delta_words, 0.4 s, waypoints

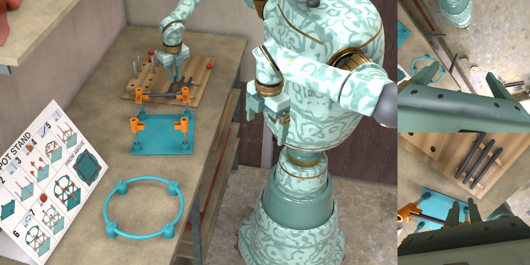R -128 1092 1558, -1 100 0, 82 1 57, 21. L 141 848 978, 0 100 0, 57 0 -82, 110. Base. Camera 1228, -2 66 75, 100 4 0

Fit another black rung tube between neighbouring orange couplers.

R right 20 down 16 away 42 cw 25 L right 0 B500500500
